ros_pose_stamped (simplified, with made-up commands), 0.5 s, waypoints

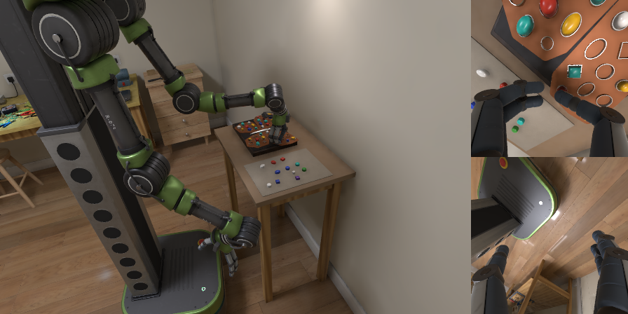R 257 -248 631, -29 8 -95, 73 -63 -28, 126, tips 0 -75 146, 12 74 147, -12 74 147. L 589 160 822, -11 -13 -99, 66 73 -17, 14, tips 0 16 130, 12 -16 131, -12 -16 131. Base. Camera 329 -868 1505, 5 81 -58, 99 -12 -9
right_pose: {position: {x: 0.2570, y: -0.2483, z: 0.6310}, orientation: {x: -0.894, y: -0.420, z: 0.115, w: 0.101}}
right_gripper: {position: 0.1261}
right_thumb: {thumb_x: 0.0000, thumb_y: -0.0748, thumb_z: 0.1456}
right_index: {index_x: 0.0115, index_y: 0.0736, index_z: 0.1467}
right_middle: {middle_x: -0.0115, middle_y: 0.0736, middle_z: 0.1467}
left_pose: {position: {x: 0.5889, y: 0.1599, z: 0.8218}, orientation: {x: -0.356, y: -0.931, z: 0.080, w: 0.026}}
left_gripper: {position: 0.0144}
left_thumb: {thumb_x: 0.0000, thumb_y: 0.0157, thumb_z: 0.1298}
left_index: {index_x: 0.0115, index_y: -0.0158, index_z: 0.1305}
left_middle: {middle_x: -0.0115, middle_y: -0.0158, middle_z: 0.1309}
base: {forward: 0.0000, left: 0.0000, turn_left: 0.000}

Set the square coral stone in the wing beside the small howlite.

right_pose: {position: {x: 0.2571, y: -0.2481, z: 0.6312}, orientation: {x: -0.894, y: -0.420, z: 0.116, w: 0.101}}
left_pose: {position: {x: 0.5961, y: 0.1723, z: 0.8325}, orientation: {x: -0.357, y: -0.930, z: 0.082, w: 0.029}}
left_gripper: {position: 0.0199}
left_thumb: {thumb_x: 0.0000, thumb_y: 0.0193, thumb_z: 0.1304}
left_index: {index_x: 0.0115, index_y: -0.0169, index_z: 0.1305}
left_middle: {middle_x: -0.0115, middle_y: -0.0161, middle_z: 0.1309}
base: {forward: 0.0001, left: 0.0000, turn_left: 0.000}
